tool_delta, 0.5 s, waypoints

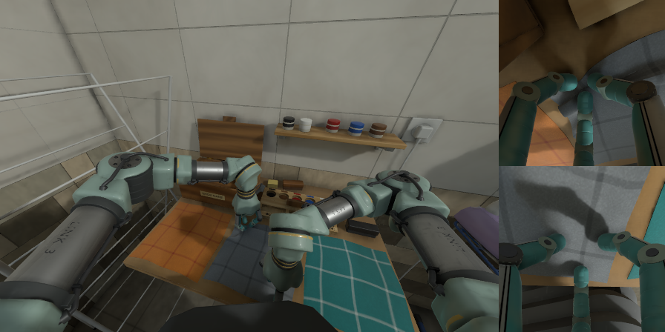R 79 517 196, 0 100 0, 71 0 -71, 40, tips 0 -28 146, 24 14 146, -24 13 146. L -11 516 397, 0 100 -1, 99 0 -17, 14, tips 0 16 147, 12 -8 146, -15 -4 146. Base. Head -3 33. Camera 532, 0 55 84, 100 0 0

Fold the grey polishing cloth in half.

R501501502500500497501t500500501i499501500m500502501 L521495502500501506499t500500500i500500500m503497500 B500500500
